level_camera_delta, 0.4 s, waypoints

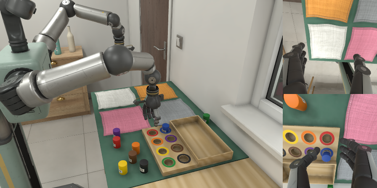R 43 624 919, 1 100 0, -39 0 92, 53, tips 0 -36 145, 23 35 147, 0 34 146, -23 35 146. L -143 494 1333, 0 100 0, 27 0 -96, 126, tips 0 76 145, 23 -74 147, 0 -74 147, -23 -74 147. Base. Camera 721, -1 46 89, 100 2 0

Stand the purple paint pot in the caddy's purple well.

R339502484500447501501t500499500i500500500m500500500r500500500 L500500500500500500500 B500500500
